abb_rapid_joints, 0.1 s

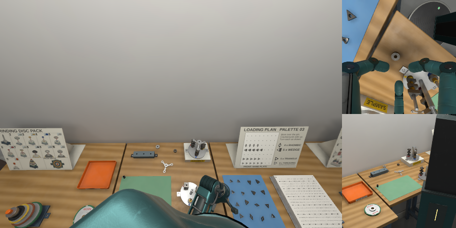R joints -18 -11 114 -32 -79 -126, 354 32 919, -1 0 -100, -81 59 1, 42, tips 0 -30 137, 25 15 136, -25 14 136. Torso joints 833. Base. Head 50 46. Camera 83 61 1729, 45 53 -72, 76 -65 0
MoveAbsJ [-18.5,-11.2,114.1,-31.8,-79.3,-126.3], vmax, fine, tool0;
g_MoveTo 41.8;
Set_thumb [0.0,-29.7,136.9];
Set_index [25.3,14.6,136.0];
Set_middle [-24.8,14.3,136.0];
Set_torso [833.0];
Set_base [0.0,0.0,0.0];
Set_head [49.8,46.0];

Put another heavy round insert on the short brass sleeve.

MoveAbsJ [-17.4,-9.9,104.4,-34.0,-72.9,-119.9], vmax, fine, tool0;
Set_index [25.6,14.4,135.9];
Set_middle [-25.1,14.1,136.0];
Set_head [49.7,46.0];
